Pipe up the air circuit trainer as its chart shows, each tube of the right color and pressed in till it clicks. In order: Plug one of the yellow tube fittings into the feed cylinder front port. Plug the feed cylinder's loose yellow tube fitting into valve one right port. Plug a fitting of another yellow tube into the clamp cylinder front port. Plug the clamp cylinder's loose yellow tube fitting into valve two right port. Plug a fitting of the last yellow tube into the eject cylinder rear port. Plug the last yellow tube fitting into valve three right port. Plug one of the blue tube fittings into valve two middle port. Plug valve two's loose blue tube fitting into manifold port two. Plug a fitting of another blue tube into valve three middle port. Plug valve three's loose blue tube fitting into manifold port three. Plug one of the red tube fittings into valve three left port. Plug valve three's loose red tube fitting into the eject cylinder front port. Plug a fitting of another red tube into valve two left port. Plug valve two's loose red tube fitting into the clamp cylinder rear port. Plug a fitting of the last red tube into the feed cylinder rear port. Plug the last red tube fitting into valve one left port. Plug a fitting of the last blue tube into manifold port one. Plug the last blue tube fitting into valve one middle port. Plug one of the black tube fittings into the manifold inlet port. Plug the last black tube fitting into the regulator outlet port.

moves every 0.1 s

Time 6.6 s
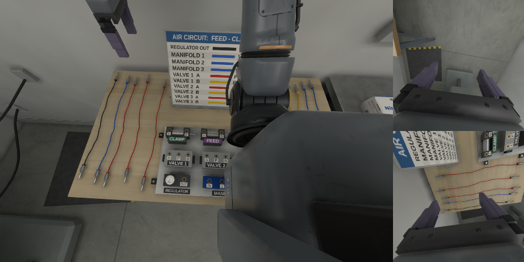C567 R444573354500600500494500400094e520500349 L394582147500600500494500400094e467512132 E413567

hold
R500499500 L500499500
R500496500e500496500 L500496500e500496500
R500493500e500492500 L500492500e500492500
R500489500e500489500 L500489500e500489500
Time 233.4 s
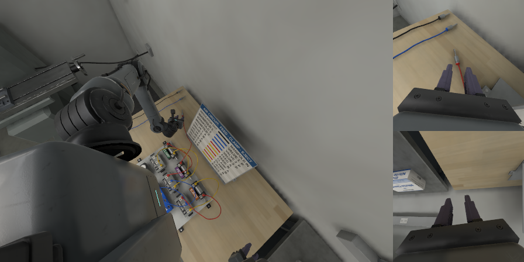C568 R555687185563573526448516584031e451622118 L468726365518567572597500475031e433609353 E568569

L508517535514490497500
L508520529510492498500
L502519517
L499514509
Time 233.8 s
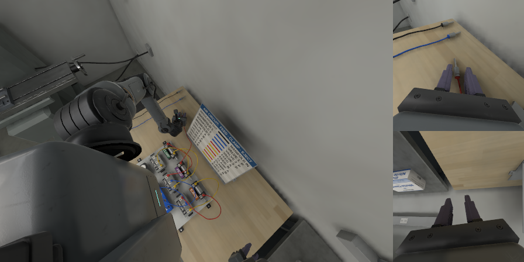C568 R555687185563573526448516584031e451622118 L470734376513557581599500484031e437619346 E568569

L500509503500500500469
hold
L500501500
hold
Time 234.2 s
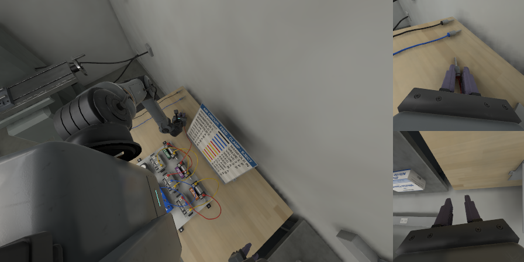C568 R555687185563573526448516584031e451622118 L470736376513557581599500484015e438621345 E568569

hold
hold
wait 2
L500488500
L499476499499500499500
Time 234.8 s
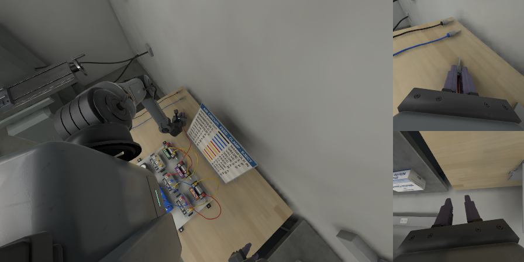C568 R555687184563573526448516584031e451622118 L471734376513557581599500484013e437619346 E568569

L492472492494496493500
L485474481488493487500
L477472470481491484500
L474467462477489482500
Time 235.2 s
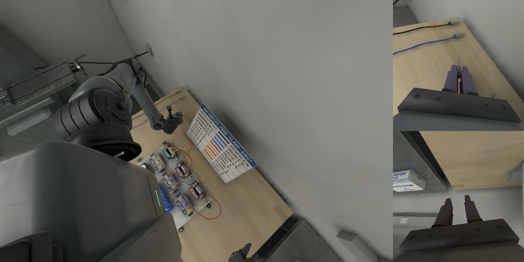C568 R555687185563573526448516584031e451622118 L466723370515566574599486492013e427605354 E568569

L473466458474489482500
L473469454473490483500
L472471451471491485500
L472473449470492486500
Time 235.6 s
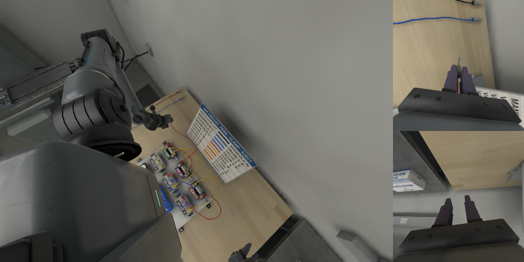C568 R555687185563573526448516584031e451622118 L452707348526587542590462521013e415582359 E568569

L472475447469492487500
L471478445469492489500
L471480444468492491500
L471483443467491492500
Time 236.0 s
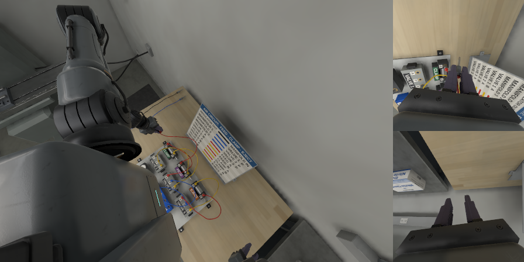C568 R555687185563573526448516584031e451622118 L440697325538592504579465550013e412567360 E568569

L471489442466490494500
L472497443467489497500
L477508452473489500500
L484519465480490503500
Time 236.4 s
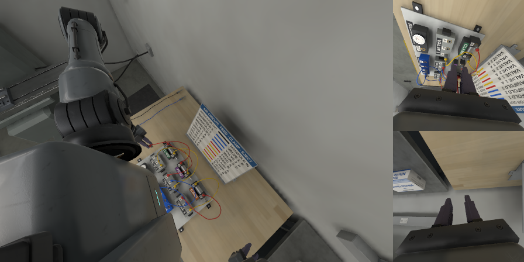C568 R555687185563573526448516584031e451622118 L428695302545584470567490573013e411572359 E568569

L492531481489494503500
L498538494e504539493
L503532498
L506522498501500500500
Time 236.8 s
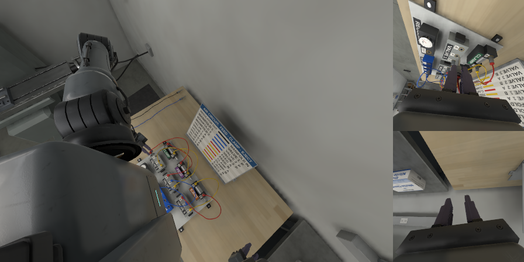C568 R555687184563573526448516584031e451622118 L427709297545582464564499577013e412588357 E568569

L504512498
L504506497
hold
L501501500
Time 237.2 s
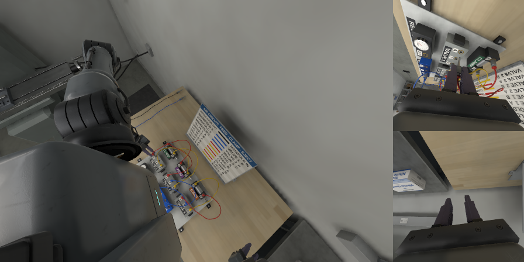C568 R555687185563573526448516584031e451622118 L429713295545582465563498577013e412591356 E568569

hold
hold
hold
L500504501
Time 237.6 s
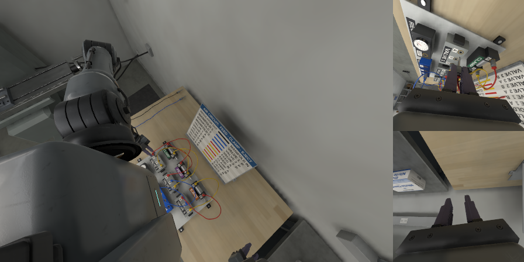C568 R555687185563573526448516584031e451622118 L429713296545582465563498577013e412591355 E568569

L500508502
L500508501
L499506500
L499507500
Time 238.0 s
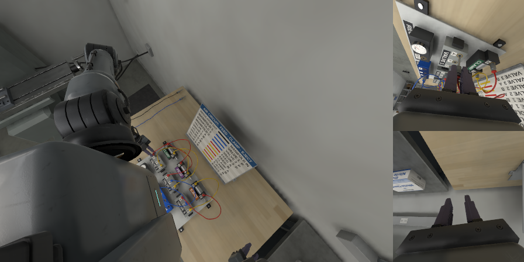C568 R555687185563573526448516584031e451622118 L429716296545582465563498577013e413594355 E568569

L500507500
L501505500
hold
hold
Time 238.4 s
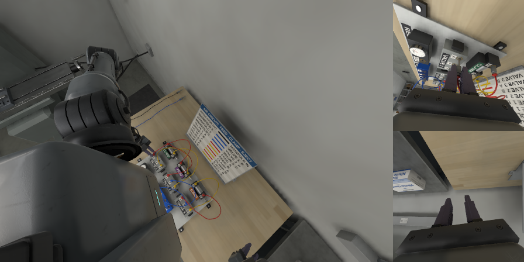C568 R555687185563573526448516584031e451622118 L429718296545582465563498577013e413596354 E568569

hold
L500504500
L500509500
L500510500
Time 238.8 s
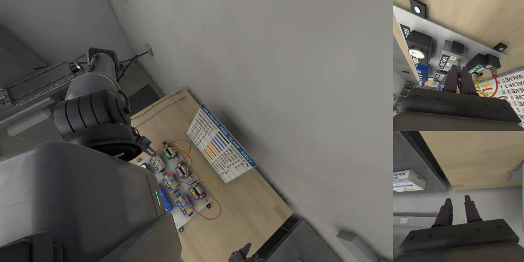C568 R555687185563573526448516584031e451622118 L429720296545582465563498577013e413597353 E568569

L500508500
L500508499
hold
hold
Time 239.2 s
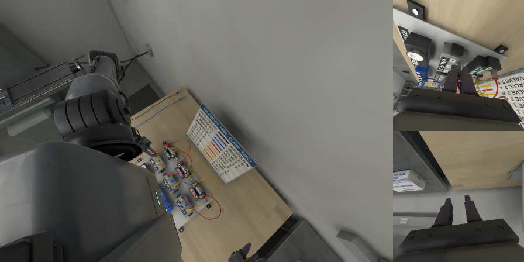C568 R555687185563573526448516584031e451622118 L429721296546582464563498577013e413599353 E568569

hold
L500503500500500501513
hold
hold
hold
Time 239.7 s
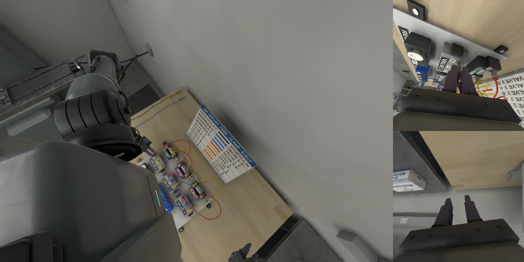C568 R555687185563573526448516584031e451622118 L429721296546581464563499577013e413598353 E568569

hold
hold
L500498500502500503500
L499494500506499509500
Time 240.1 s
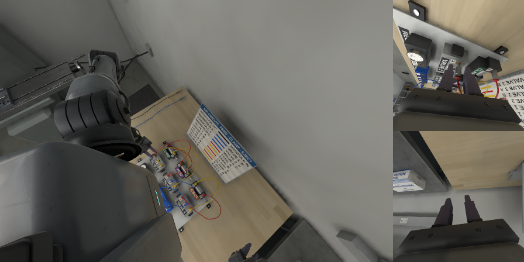C568 R555687185563573526448516584031e451622118 L429722296542584466563499578026e413598353 E568569

L499493501506500510500
L500495500
L500499500501500501500
hold
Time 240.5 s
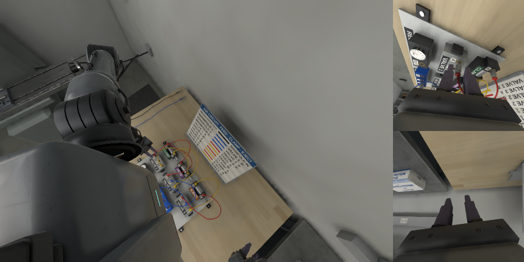C568 R555687185563573526448516584031e451622118 L428720296536588471563500578026e413594355 E568569

L500500499500500500474
L500500500
hold
hold
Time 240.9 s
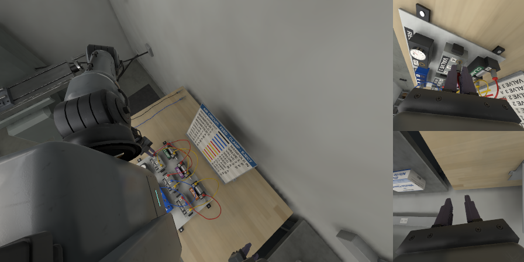C568 R555687185563573526448516584031e451622118 L428720296536588470563500578013e413594355 E568569

hold
hold
L500507500
L500520500
L500527500
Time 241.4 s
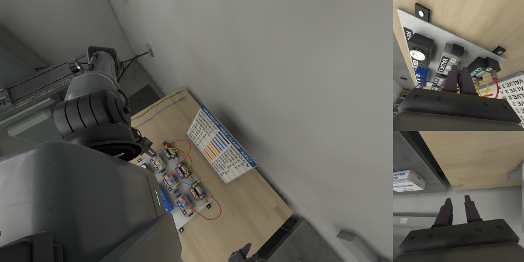C568 R555688185563573526448516584031e451622118 L429722296538587469563500578013e414597354 E568569

L500523500
L500516500
hold
hold
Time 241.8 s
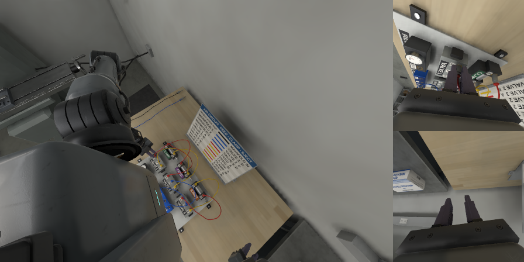C568 R555688185563573526448516584031e451622118 L429724296539587469563500578013e414599353 E568569

L500513500
L500507500501500502500
L500500500500500500500
L500498500
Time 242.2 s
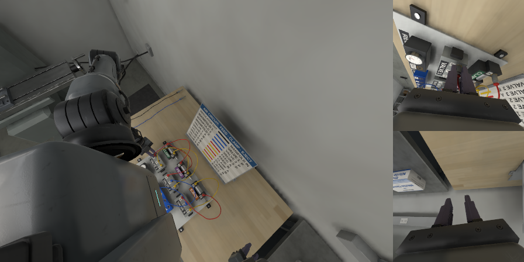C568 R555687184563573526448516584031e451622118 L429724296539587469563500578013e414598353 E568569

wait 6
L499497500
hold
hold
L499497500499500499518
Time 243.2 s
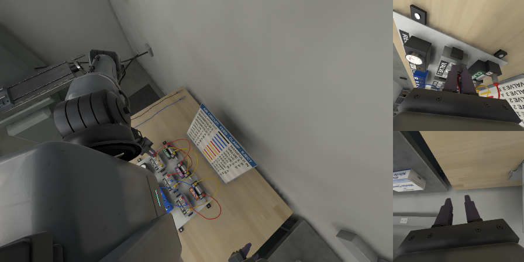C568 R555687185563573526448516584031e451622118 L429724296538587469563500578013e414598353 E568569

hold
hold
hold
hold
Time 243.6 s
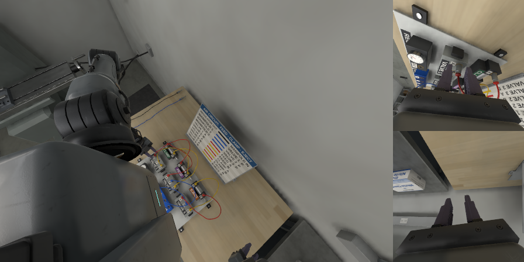C568 R555687185563573526448516584031e451622118 L428723296539587469563500578031e413597353 E568569

hold
L499500501
L490496508
L481492516
L476493520
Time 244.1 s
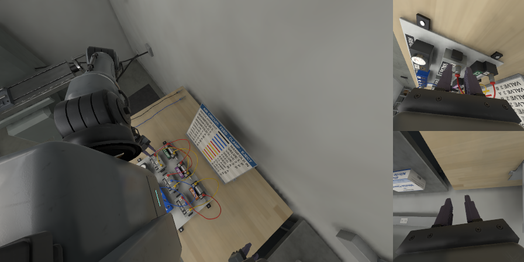C568 R555687185563573526448516584031e451622118 L424721300539587468563500578031e412595354 E568569

L476498519
L476500518
L478500517
L486500511
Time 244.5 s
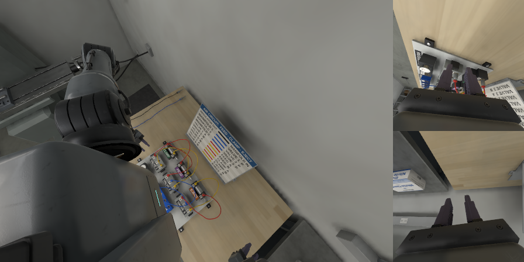C568 R555687185563573526448516584031e451622118 L414721308539587468563500578031e410593354 E568569

hold
hold
L500500500
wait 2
L500501500
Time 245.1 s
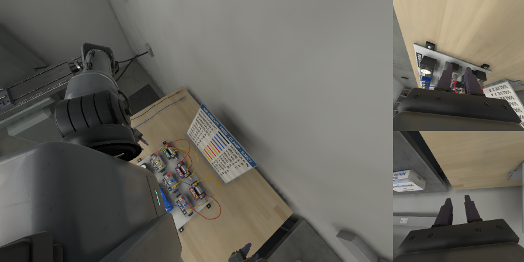C568 R555687185563573526448516584031e451622118 L413721309539587468563500578031e410593354 E568569

L500502500
hold
hold
hold
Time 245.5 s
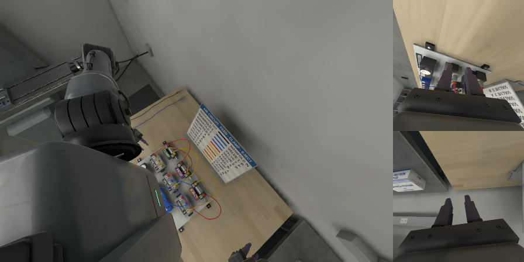C568 R555687185563573526448516584031e451622118 L413721309539587468563500578031e410593354 E568569

L492480507
L483463514500499501500
L479475524498494507500
L481498527496489514500
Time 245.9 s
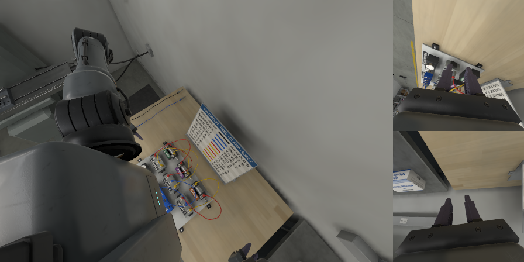C568 R555687185563573526448516584031e451622118 L406712316534589469558506581031e410583357 E568569

L479509532496485520500
L474510538496482524500
L474509539497481525500
L476508535498481526500
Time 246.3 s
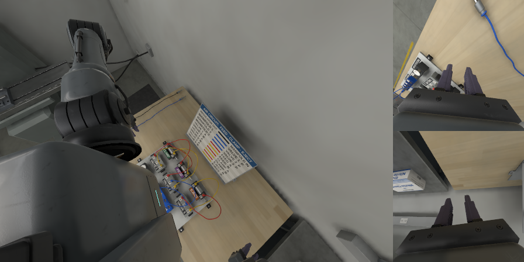C568 R555687185563573526448516584031e451622118 L395716332509595470528526592031e411577359 E568569

L478507531499481527500
L481507527500482527500
L483506524500482527500
L485506520501482527500
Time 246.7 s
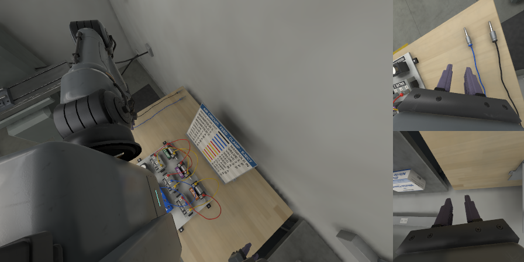C568 R555687185563573526448516584031e451622118 L387719344480593469489529595031e413578359 E568569

L487506517501482528500
L489506513501483528500e517530499
L492506511502483528500e522536497
L495506509503484527500
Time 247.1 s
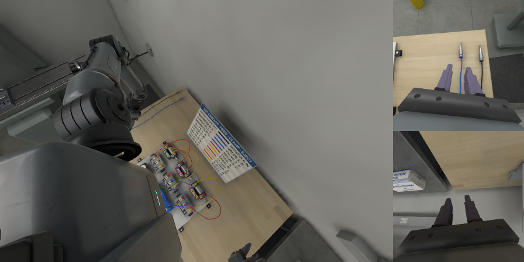C568 R555688185563573526448516584031e451622118 L382721350452580462454514588031e420590359 E568569

L496505505502486524500
L497505503502489519500
L496508500501494511500
L495511497
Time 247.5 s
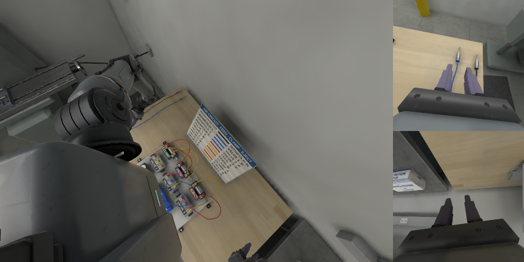C568 R555688185563573526448516584031e451622118 L381724351441568457441500581031e428605354 E568569

L495510497
L497506499
L499503499
hold
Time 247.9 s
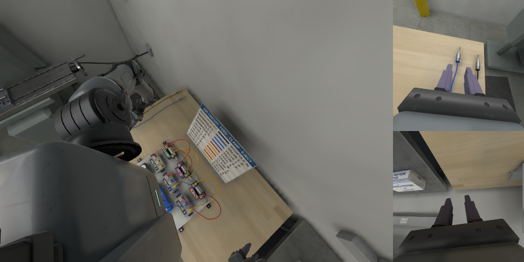C568 R555688185563573526448516584031e451622118 L380726350441568457441500581031e429609352 E568569

hold
hold
L487507489496500506500
L476514479492500512500e519552465
L480519478494500509500e516550460
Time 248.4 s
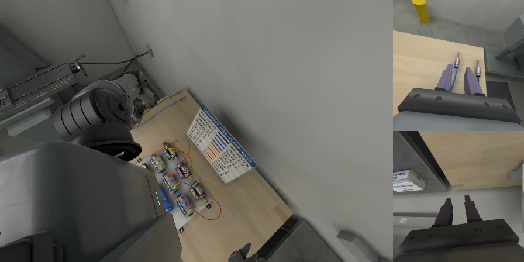C568 R555687185563573526448516584031e451622118 L374729345435560453441500581031e433620345 E568569

L487519488498501503500e506534467
L490513496
L495510497
hold
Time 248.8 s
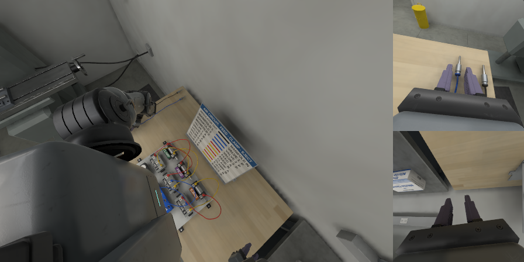C568 R555687185563573526448516584031e451622118 L370735342433557452441500581031e434631333 E568569

hold
hold
L500500500500500500469
hold
hold
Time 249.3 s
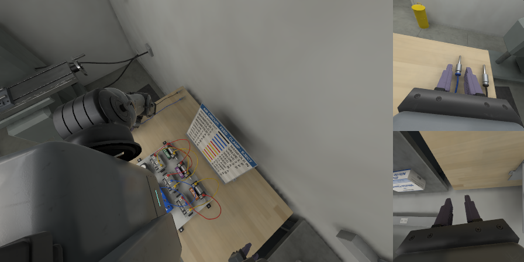C568 R555687185563573526448516584031e451622118 L370736342433557452442500581031e434631333 E568569

hold
hold
hold
hold
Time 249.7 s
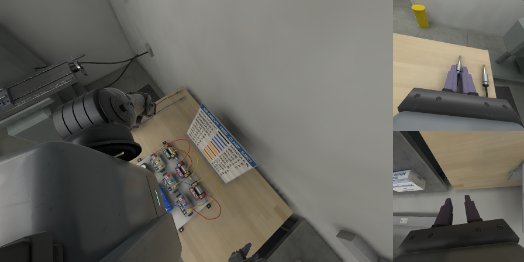C568 R555687185563573526448516584031e451622118 L370736342433557452442500581013e434631333 E568569

hold
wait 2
L499488500
L498477498499500499500
L491474493494499494500
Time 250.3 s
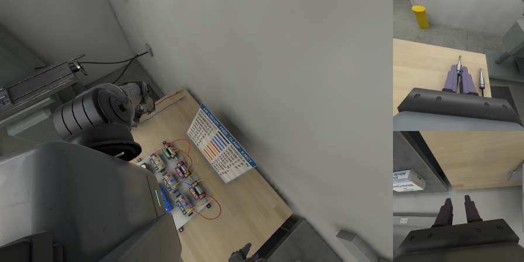C568 R555687185563573526448516584031e451622117 L369729341434558451442502581013e431624341 E568569

L482476480487498488500
L474474469482498482500
L472469464481498477500
L473465461482497475500
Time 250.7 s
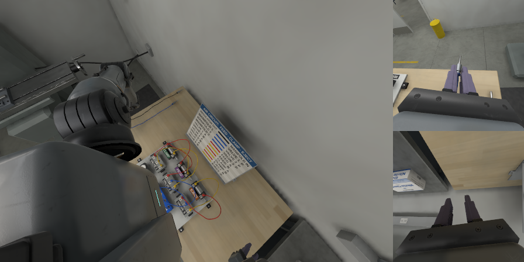C568 R555687185563573526448516584031e451622118 L358717328452559435446539575013e419608350 E568569

L477464457485497475500
L484465454488497474500
L490465453492496473500
L498466452496496472500
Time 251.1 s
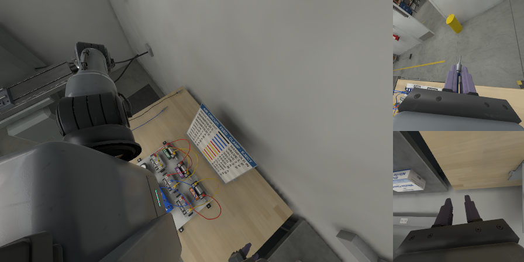C568 R555687185563573526448516584031e451622118 L352702308479561424464568564013e407591353 E568569

L506467451501497472500
L515470452505498473500
L523473453509497474500
L530477454512498476500
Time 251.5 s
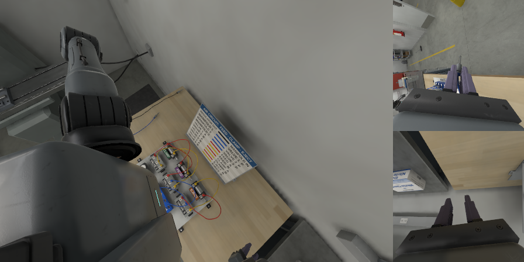C568 R555687185563573526448516584031e451622118 L359690287507571430491571570013e403581354 E568569

L535480456515498477500
L541485459517499478500e489508491
L543488461518500480500
L547492464518501482500
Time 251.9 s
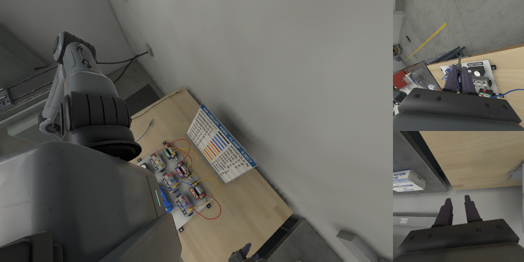C568 R555687185563573526448516584031e451622118 L377684270531580449510550586013e398583350 E568569

L548494466518501484500
L550497468518501486500
L551500470517501488500
L552504472516501489500
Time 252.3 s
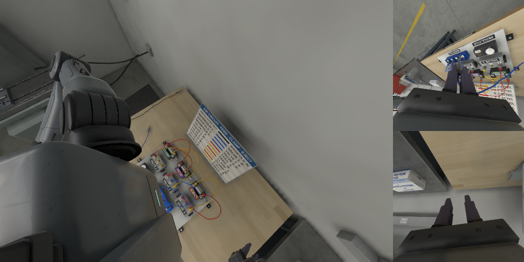C568 R555687185563573526448516584031e451622118 L397683258546583468519526595013e390592341 E568569

L553507473515501490500
L552511475513500493500
L552514477511498495500e494535464
L551518478508496497500
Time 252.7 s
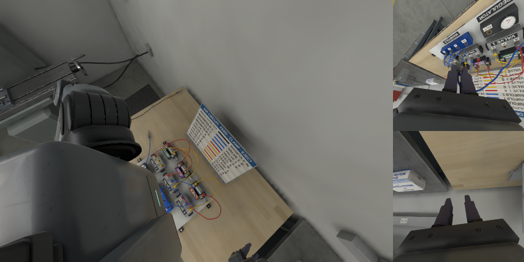C568 R555687185563573526448516584031e451622118 L422688245556582486519503598013e385606326 E568569

L549521480505495498500
L541521484502494500500
L531522489499493501500
L517530494
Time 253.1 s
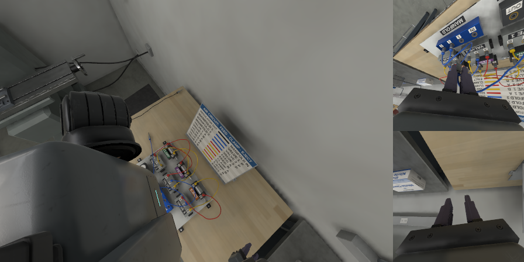C568 R555687185563573526448516584031e451622118 L438697239557582493511501599013e386618312 E568569

L506538498
L500532500
L499521500
L501512501
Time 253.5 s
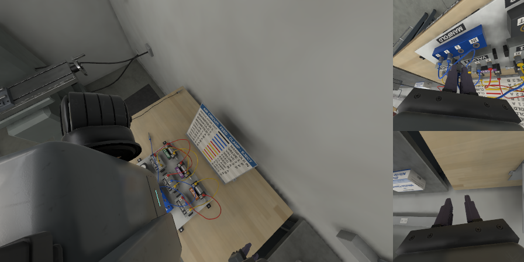C568 R555687185563573526448516584031e451622118 L439711238557582493510501599013e389623309 E568569

L504506501
L503503500
hold
hold
hold
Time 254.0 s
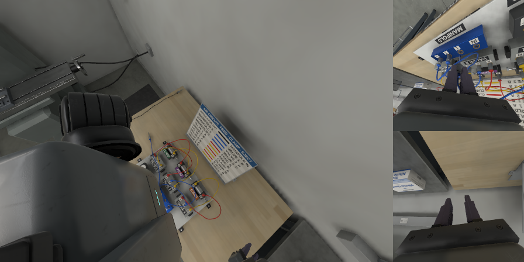C568 R555687185563573526448516584031e451622118 L440712239557582493510501599013e390623309 E568569

L501503499
L501506498500499500500e504505497
L501507499
L500506500
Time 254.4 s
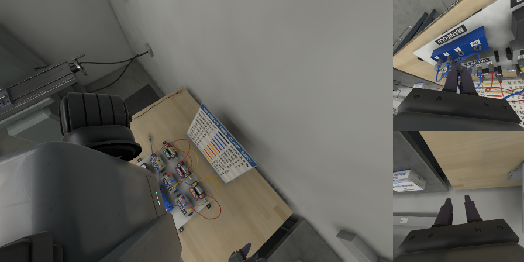C568 R555687185563573526448516584031e451622118 L441714238557582494509501600013e391625308 E568569

L500506500
L500507500
L500505500
hold
